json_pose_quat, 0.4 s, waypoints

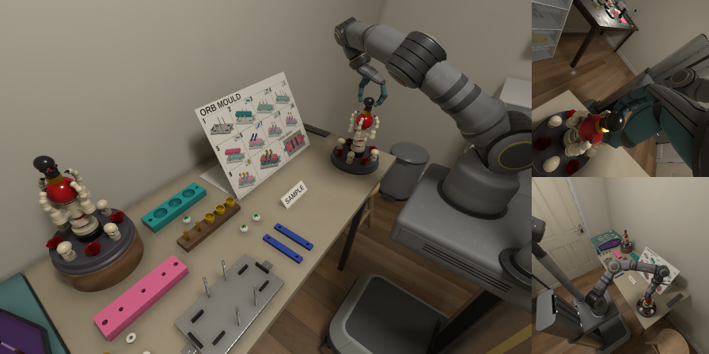R 415 -153 1038, 0 0 -100, -100 -10 0, 38, tips 12 13 105, 20 64 105, 5 64 105. Base. Camera 139 694 1400, 49 -59 -64, -76 -64 0
{"arm": {"position": [0.415, -0.153, 1.038], "rotation": [0.001, 0.740, -0.672, -0.002], "gripper": 0.038, "thumb": [0.012, 0.013, 0.105], "index": [0.020, 0.064, 0.105], "middle": [0.005, 0.064, 0.105]}, "base": [0.000, 0.000, 0.000]}

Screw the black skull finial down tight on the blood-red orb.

{"arm": {"position": [0.414, -0.152, 1.039], "rotation": [-0.001, 0.951, -0.308, 0.003], "gripper": 0.042, "thumb": [0.013, 0.012, 0.105], "index": [0.020, 0.066, 0.105], "middle": [0.005, 0.066, 0.105]}}
